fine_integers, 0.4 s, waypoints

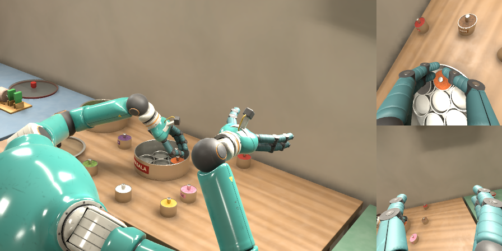R 495 -244 402, 92 40 -7, 37 -90 -22, 126, tips 0 -75 146, 12 74 147, -12 74 147. L 584 233 90, 64 -19 -75, -63 -69 -36, 8, tips 0 14 144, 12 -7 145, -12 -14 145. Base. Camera -294 -1115 935, 50 75 -42, 85 -53 6
49522,-24385,40244,-20230,-1879,-18018,12610,0,-7488,14559,1151,7362,14675,-1152,7362,14675,58443,23294,9019,-25909,11875,-10725,770,0,1403,14429,1151,-711,14515,-1152,-1443,14527,0,0,0

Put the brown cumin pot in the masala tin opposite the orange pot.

49544,-24421,40209,-20230,-1881,-18013,12610,0,-7487,14560,1151,7360,14675,-1151,7360,14675,62633,14109,10951,-25756,8964,-10516,1705,0,1814,14555,1151,-1611,14615,-1152,-1643,14627,-8,7,0
